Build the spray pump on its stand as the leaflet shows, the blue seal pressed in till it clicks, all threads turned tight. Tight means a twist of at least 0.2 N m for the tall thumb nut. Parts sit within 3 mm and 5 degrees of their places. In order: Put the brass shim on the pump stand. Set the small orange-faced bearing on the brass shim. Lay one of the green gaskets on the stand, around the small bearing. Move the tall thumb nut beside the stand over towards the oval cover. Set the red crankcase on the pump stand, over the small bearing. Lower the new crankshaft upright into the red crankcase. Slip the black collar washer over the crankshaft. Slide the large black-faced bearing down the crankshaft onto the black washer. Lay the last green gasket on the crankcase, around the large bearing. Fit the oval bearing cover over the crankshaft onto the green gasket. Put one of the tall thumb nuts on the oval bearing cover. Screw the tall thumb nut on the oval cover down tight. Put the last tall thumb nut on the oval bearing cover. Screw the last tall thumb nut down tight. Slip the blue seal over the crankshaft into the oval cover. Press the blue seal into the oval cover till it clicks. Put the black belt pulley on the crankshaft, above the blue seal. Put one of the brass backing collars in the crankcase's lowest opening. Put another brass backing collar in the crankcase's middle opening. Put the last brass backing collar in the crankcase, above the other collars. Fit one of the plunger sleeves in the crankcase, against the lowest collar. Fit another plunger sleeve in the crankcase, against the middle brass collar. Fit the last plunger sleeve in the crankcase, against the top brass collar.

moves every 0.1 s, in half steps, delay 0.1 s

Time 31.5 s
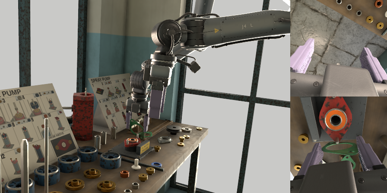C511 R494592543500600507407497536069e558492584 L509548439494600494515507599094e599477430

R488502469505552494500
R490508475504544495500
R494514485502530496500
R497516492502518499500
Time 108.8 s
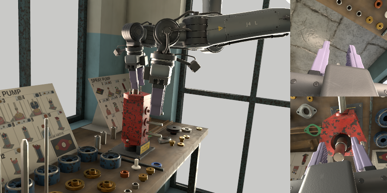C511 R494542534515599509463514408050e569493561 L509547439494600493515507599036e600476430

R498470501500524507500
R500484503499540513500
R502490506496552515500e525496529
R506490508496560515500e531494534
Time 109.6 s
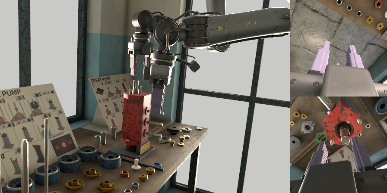C511 R495532538498600499411498455050e581491570 L509547439494600494515507599036e600476430

R514494527491564511500
R516496530491564509500
R520498532491564509500
R523498535492562506500
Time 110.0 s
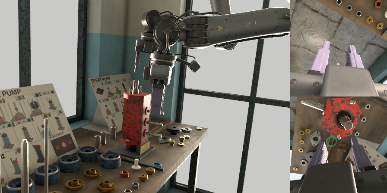C511 R499530544489599496401489504050e591487577 L509547439494600494515507599036e600476430

R526500540491564504500
R527504542491564504500
R530506545491564501500
R530508550493564500500
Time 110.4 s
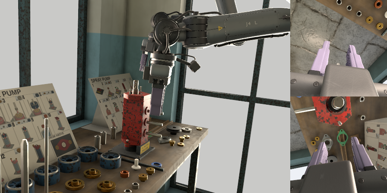C511 R504531552483599495412487546050e599483579 L509547439494600494515507599036e600476430

R533514550493564497500
R535518553495564496500
R536524555497564495500
R539532558499564491500
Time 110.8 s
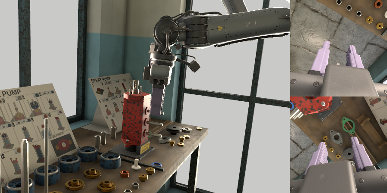C511 R512534564484599499450493586050e611476570 L509547439494600493515507599036e600476430

R537542552500562490500
R531548547503556490500
R521548534504544492500
R513542518504530492500
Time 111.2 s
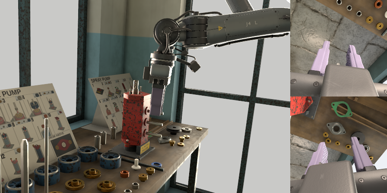C511 R519543575492600505492494600050e611476566 L509547439494600493515507599036e600476430

R506524505502514496500
R500506503502504499500
hold
R498500501
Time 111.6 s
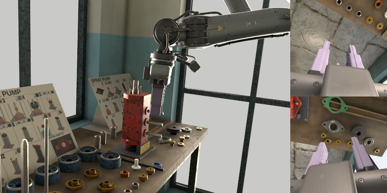C511 R520548577495600508502493600050e610477570 L509547439494600493515507599036e600476430

B500500499
R502500499 B501502494
B503505483
B506509471
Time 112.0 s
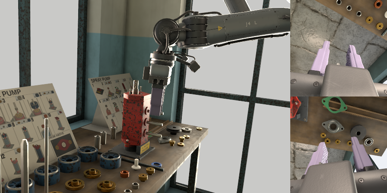C511 R521548577495600508503493600050e611477569 L508547439494600494516507598036e599476429

B509512459
B511515449
B513518440
B514520434
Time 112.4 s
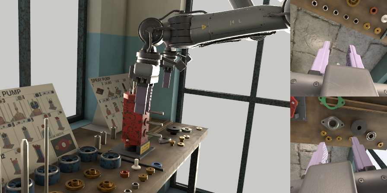C511 R526548577496600508514493599050e614477558 L497547442493600494528507596036e586476421

B515521429
B516522426
B517522424
B517522425
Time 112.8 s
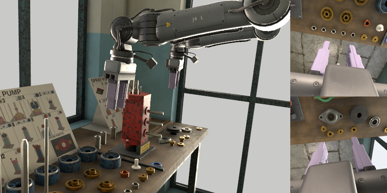C511 R536548575498600509538493592050e616477532 L475547451492600496550507586036e552476408

B516521428
B515519433
B513517440
B511515449
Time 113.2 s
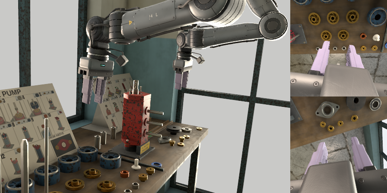C511 R544548571500600509557493582050e614477513 L457547463491600498568508573036e525476405

B509513458
B506510468
B504506480
hold
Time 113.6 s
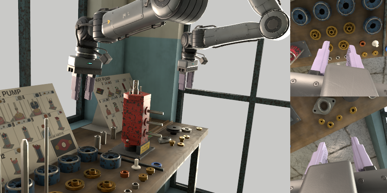C511 R548548568501600509566493575050e611477504 L449547472491600499576508565036e512476405

hold
hold
hold
hold
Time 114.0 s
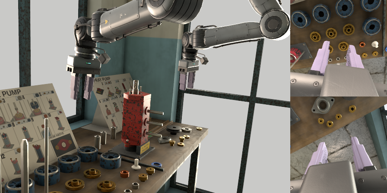C511 R548548568501600509567493574050e611477504 L449547472491600499576507564036e512476405

R505516518499500498510
R513534535497498495500
R516552554495496493500
R524566569494496492500
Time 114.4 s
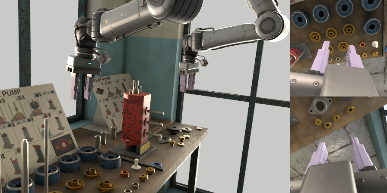C511 R550553573503600507566492575060e600481502 L449547472491600499576507564036e512476405

R524572576493496493500
R525574580494498495500
R523574582495498496500
R520574581496498498500
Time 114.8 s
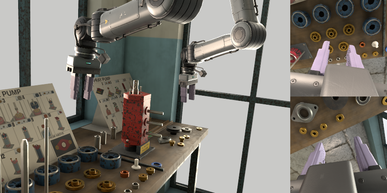C511 R555567588507600502564493577060e587488508 L449547472491600499576507564036e512476405

R520576581497500502500
R519578579499502506500
R515578573500502507500
R512578562500502507500
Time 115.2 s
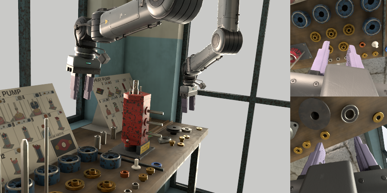C511 R559585606506600499563497577060e574493526 L449547472491600499576507564036e512476405

R507568541502502506500
R502554520502502506500
R501532504
hold
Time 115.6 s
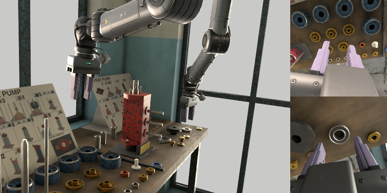C511 R560600616500600500565500576060e569493542 L449547472491600499576507564036e512476405

hold
hold
R502528499
R502552499
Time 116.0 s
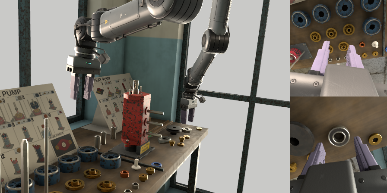C511 R561601616500600500565500576060e569493543 L449547472491600499576507564036e512476405

R501548502
R500532500
R500516500
hold
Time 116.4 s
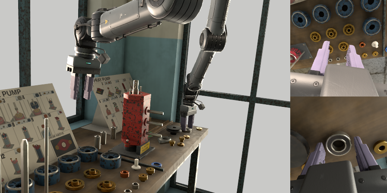C511 R561611616500600500565500576060e568492553 L449547472491600499576507564036e512476405

R500500500
R500500500500500500460
R500500500500500500460
R500500500500500500460
hold
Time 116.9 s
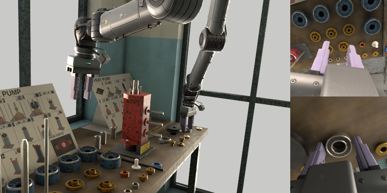C511 R561611616500600500565500576060e568492553 L449547472491600499576507564036e512476405

hold
R500500500500500500490
R500500500500500500490
R500500500500500500490
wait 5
Re516500501
Re529500506
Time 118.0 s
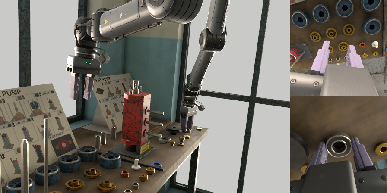C511 R561611616500600500565500576051e568492553 L449547472491600499576507564036e512476405

R503500500e533498509
Re531496512
R500500500501500502500e529494514
Re527494518
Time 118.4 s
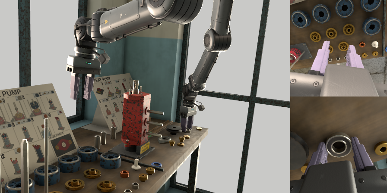C511 R561611616500600500565500576051e574491555 L449547472491600499576507564036e512476405

Re525492522
Re523492523
Re520492525
Re517490525
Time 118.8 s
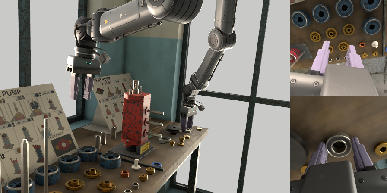C511 R561611616500600500565500576051e580489559 L449547472491600499576507564036e512475406

Re514490527
Re512488528
Re510488527
Re508488529
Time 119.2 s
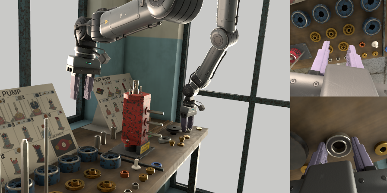C511 R561611616500600500565500576051e583487565 L449547472491600499576507564036e512475406

Re505488528
Re502488528
Re501488526
Re500488524
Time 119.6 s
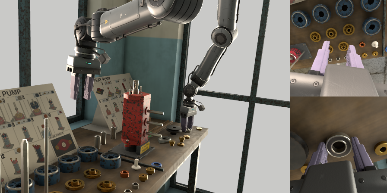C511 R561611616500600500565500576051e585484571 L449547472491600499576507564036e512475405

Re497488524
Re497488524
Re496490522
Re495490521
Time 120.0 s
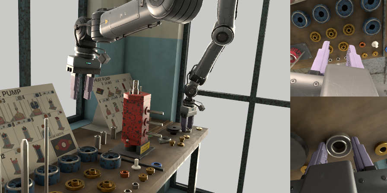C511 R561611616500600500565500576051e584481576 L449547472491600499576507564036e512475405

Re495490521
Re495488521
Re492490520
R499494498e504486519
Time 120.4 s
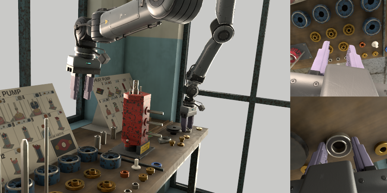C511 R561611616500600500565500576051e583478582 L449547472491600499576507564036e512475405

R495468493500494500500e546474524
R493438490498490501500
R485418476498484501500
R470408458498478501500
